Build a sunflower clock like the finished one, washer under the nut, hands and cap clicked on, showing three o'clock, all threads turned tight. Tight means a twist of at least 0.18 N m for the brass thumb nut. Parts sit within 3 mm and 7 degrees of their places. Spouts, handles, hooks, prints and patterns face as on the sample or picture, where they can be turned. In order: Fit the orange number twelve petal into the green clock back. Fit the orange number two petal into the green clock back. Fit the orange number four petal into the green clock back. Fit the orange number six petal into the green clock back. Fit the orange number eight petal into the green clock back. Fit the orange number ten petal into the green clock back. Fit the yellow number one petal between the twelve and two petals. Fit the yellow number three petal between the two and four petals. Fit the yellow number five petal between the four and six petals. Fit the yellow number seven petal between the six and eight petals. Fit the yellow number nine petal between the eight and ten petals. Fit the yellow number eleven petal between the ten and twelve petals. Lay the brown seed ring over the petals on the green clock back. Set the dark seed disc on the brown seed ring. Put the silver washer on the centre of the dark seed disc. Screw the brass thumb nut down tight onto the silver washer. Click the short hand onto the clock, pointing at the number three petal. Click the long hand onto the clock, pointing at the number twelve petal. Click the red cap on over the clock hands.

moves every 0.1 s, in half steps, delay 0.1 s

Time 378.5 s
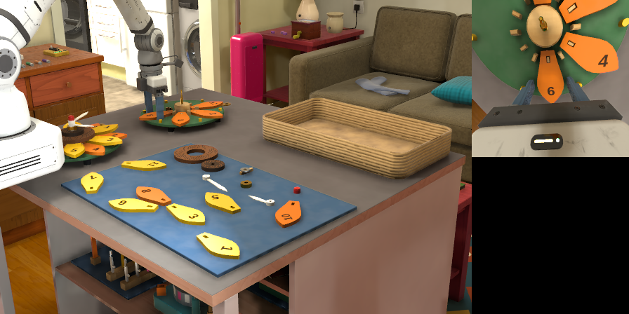C521 R436646727500600500552500414066e405516676

R505460474500490500500
R508462450500480500500
R512470428500472500496
R515482408500464500500
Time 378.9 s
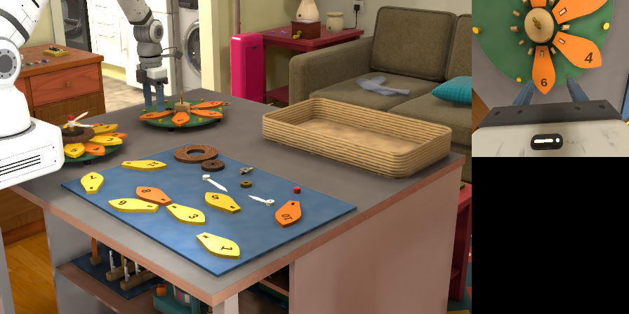C521 R437639721500600500558500419066e405509671

R515492395500460500500
R515498389498458501500
R515500389498458501500
R513500390500458500500
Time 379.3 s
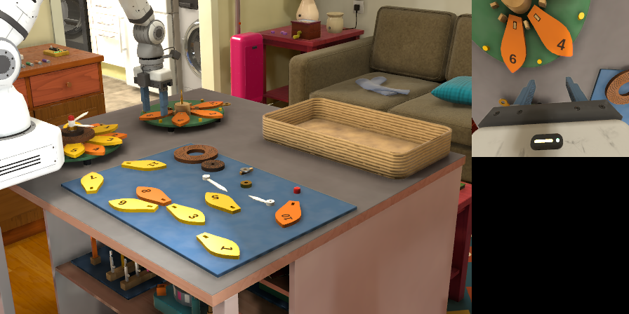C521 R440637699500600500579500439062e407501659

R511500390500458500500
R511500390498456499500
R511500390498456499500
R509500389498456501500
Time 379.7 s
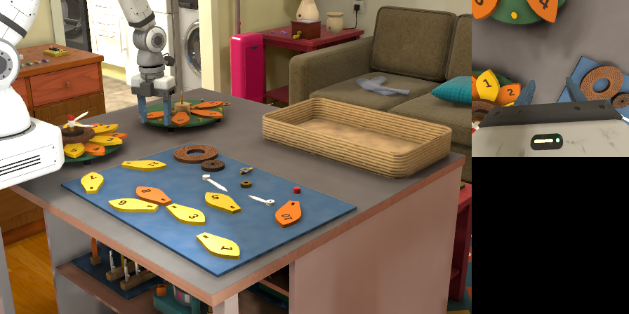C521 R443637676500600501594500467062e410496647

R506498388498458501500
R504500388500458500500
R504500388499456498500
R504500388498456499500
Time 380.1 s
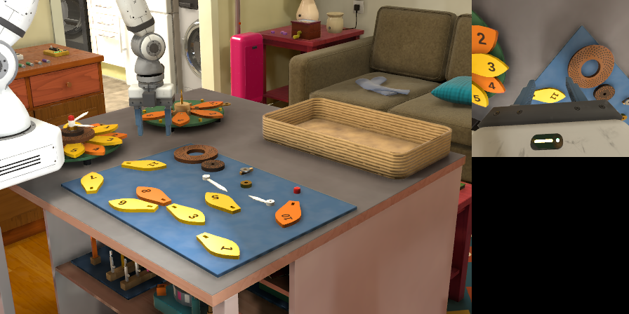C521 R445637652500600501600500498062e413493634

R503500389498458501500
R503500389498458501500
R500500387498456499500
R498498388498456499500
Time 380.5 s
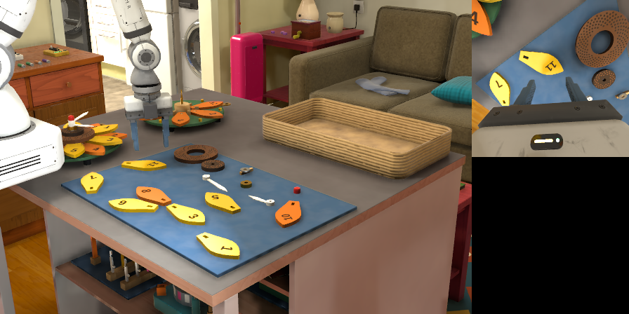C521 R445637628500600501596500529062e416491620

R498500388498458501500
R499508398498462501500
R497516413498466501500
R499522440498476501500
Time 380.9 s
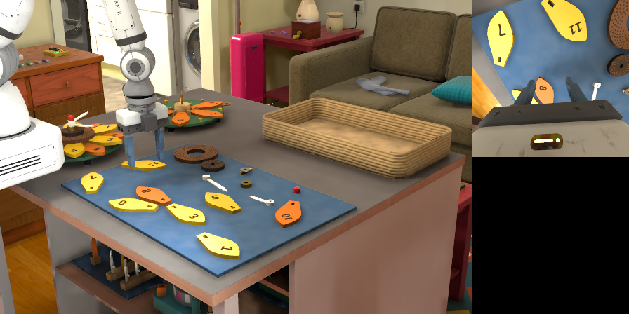C521 R445637605500600500582500557062e417490605

R501524462500486500500
R501522481500492500500
R500516494
R502508499
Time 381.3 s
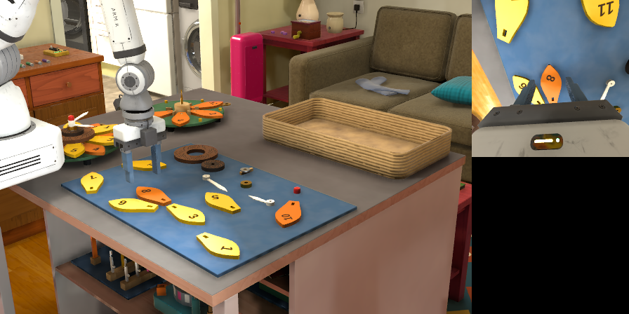C521 R444642595500600501574500567062e421494598

hold
hold
R500500500
hold
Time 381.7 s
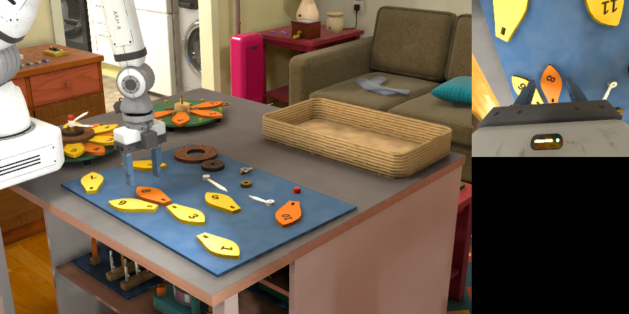C521 R445643595500600500574500567062e422495598

hold
R500508500
R498516501
R500524500
R500528500
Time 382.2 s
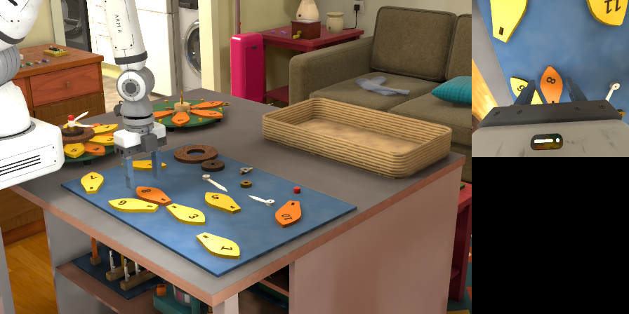C521 R444646595500600500574500567062e424496598

R500528500
R501522502
hold
R498502501
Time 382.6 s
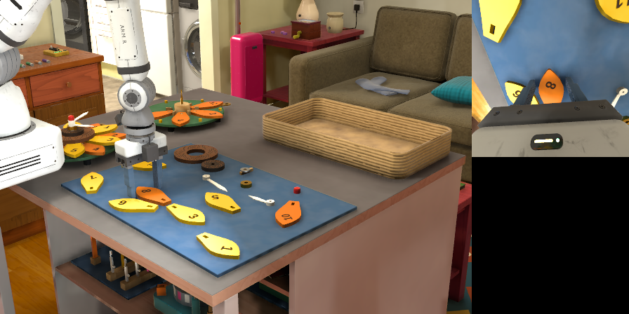C521 R445651595500600500574500567062e429501597

hold
R500500500500500500460
R500502500500500500460
R500502500500500500460
hold
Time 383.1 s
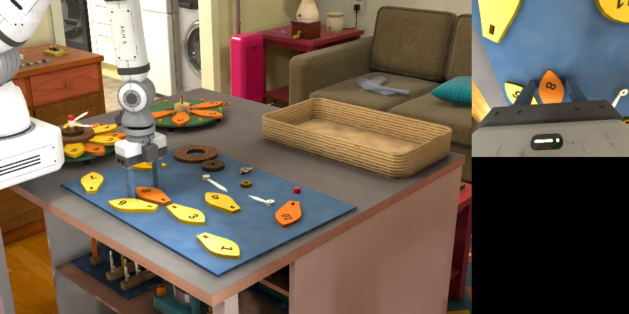C521 R444651595500600500574500567061e430501597

R500498500500500500460
R500498500500500500490
R500500500500500500490
R500500500500500500490
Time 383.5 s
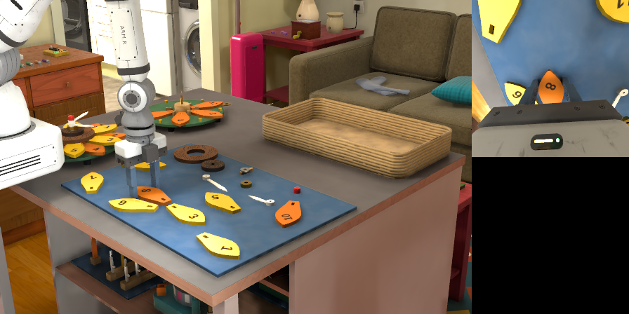C521 R444651595500600500574500567049e430501597

hold
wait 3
R500488500
R499474502
R499454511
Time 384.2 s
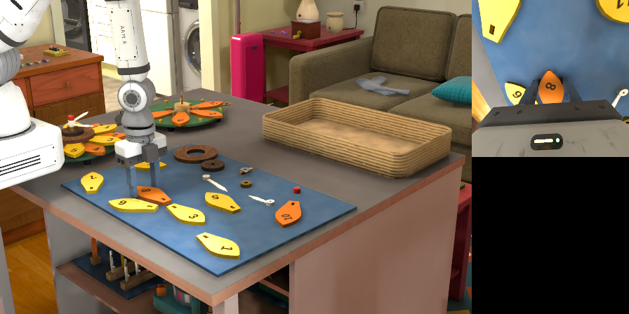C521 R445650595500600500574500567049e429500597

R501438525500498500500
R502426548500496500500
R500424569500496500500
R500430585500496500500
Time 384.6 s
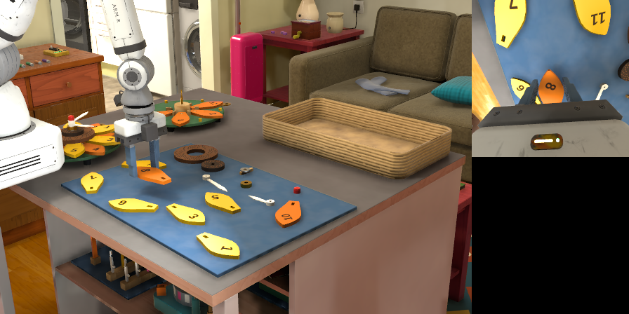C521 R445638601500600500573500568049e417491603

R499442596500494500500
R501462602500494500500
R500482604502494501500
R500494604502494501500
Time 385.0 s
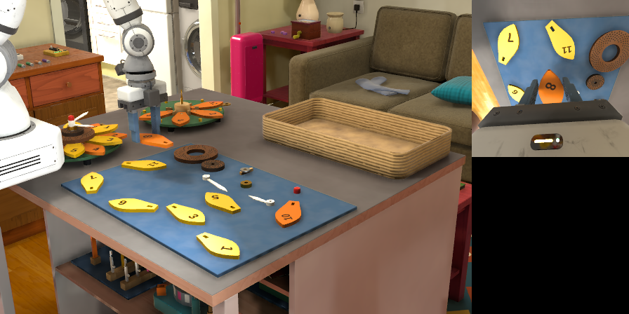C521 R444626621500600499571501571049e404484614

R500500604502494499500
R498502605502494499500
R497502603502494501500
R497502603502494501500
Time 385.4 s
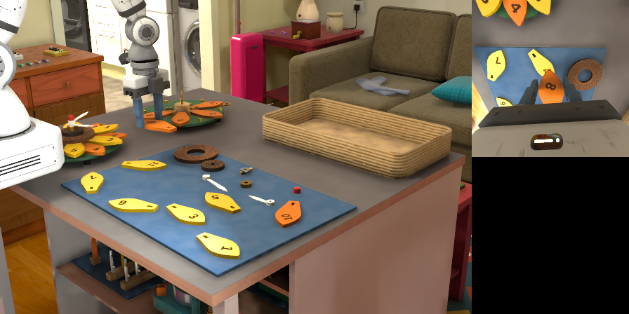C521 R444625643500600499567500574049e403485625

R497502603502494499500
R495502604500494500500
R493502602500494500500
R493502602502494499500
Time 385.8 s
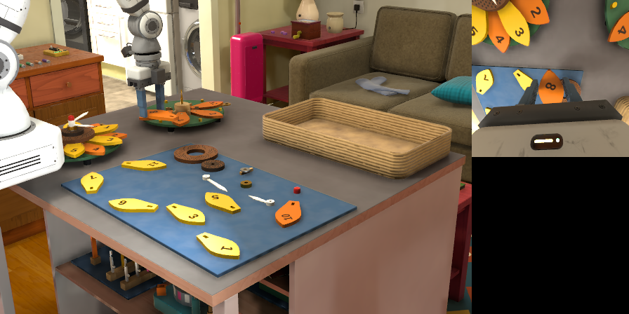C521 R443625665500600499564500577049e403488636

R492500600502496501500
R490500601502496501500
R490500601502494499500
R488500600500494500500
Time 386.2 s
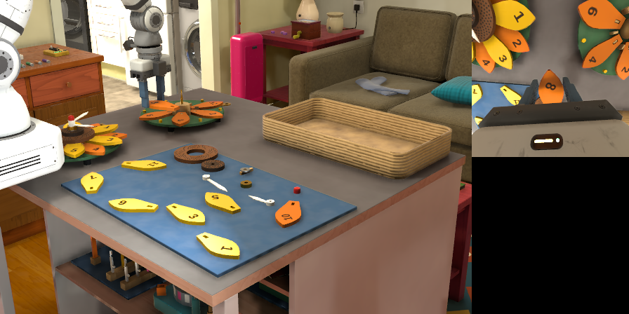C521 R441625686500600500561500579049e402492647

R486500600500494500500
R486500600502494499500
R486500600502494499500
R485500598500494500500
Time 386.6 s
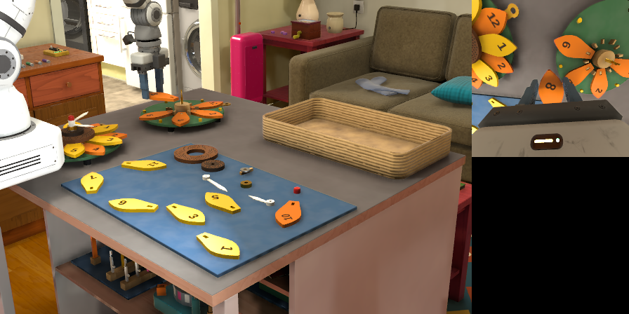C521 R438625708500600500557500582049e401498658

R485500598500494500500
R483500599502494499500
R483500599502494499500
R484500594500494500500
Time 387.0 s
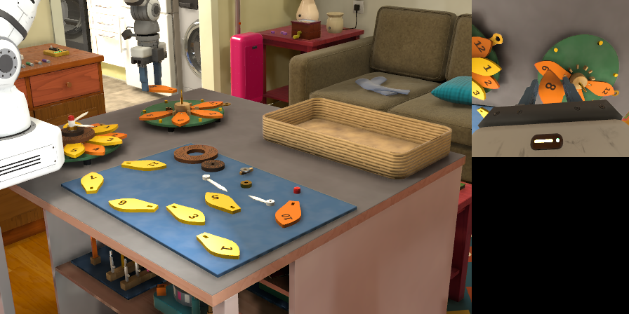C521 R435625730500600500553500585049e399505669

R485502590501494502500
R488512572
R491524553502498499500
R493540531502498499500
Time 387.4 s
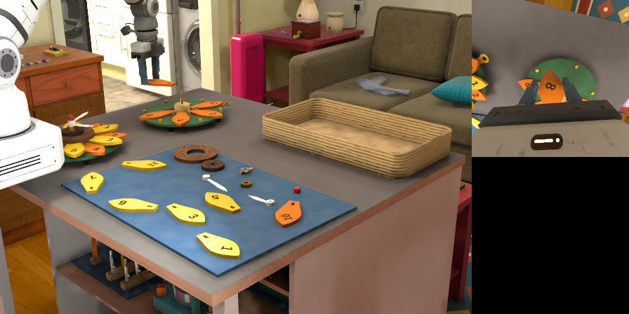C521 R431626748500600499550501587049e398516680

R496550516
R500552506
R501548502
R499538498
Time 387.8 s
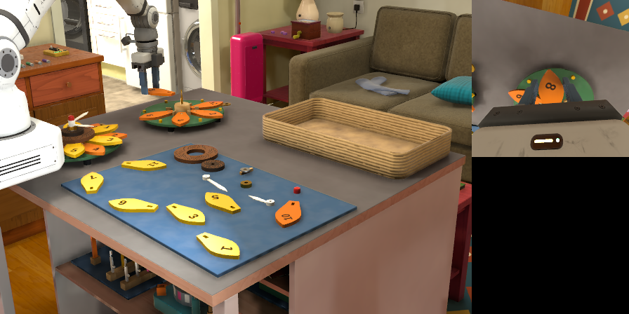C521 R431636753500600500549500587049e399523685

R499526498
R499512498
R500504500
hold
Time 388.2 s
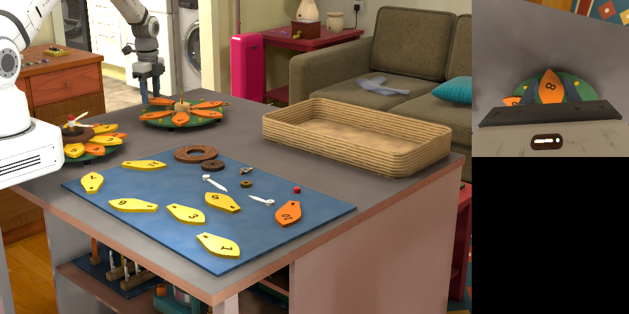C521 R431642753500600500549500587049e400527687

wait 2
R500504500
R500508500
R500512500
R499512498
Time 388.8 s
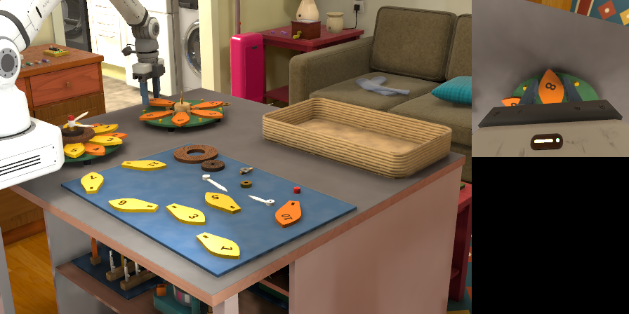C521 R431643753500600500549500587049e400527687

R499512498
R500512500
R500510500
R500508500500500500514
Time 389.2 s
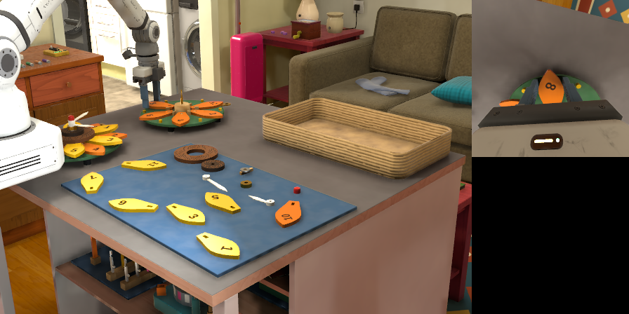C521 R431646753500600500549500587049e401529688

hold
hold
hold
hold
